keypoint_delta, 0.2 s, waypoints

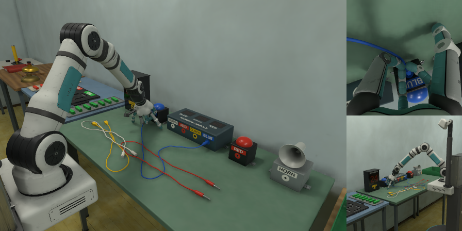R -128 554 1170, 21 88 42, 38 -47 80, 3, tips 0 -7 133, 90 -29 145, 13 -1 130, -8 1 131, -89 -29 145. Base. Camera 582, 1 41 91, 100 -2 0

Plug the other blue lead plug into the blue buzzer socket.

R497500498500499503497504496t500508495i500500500m489503498r507500497l499500500 B500500500
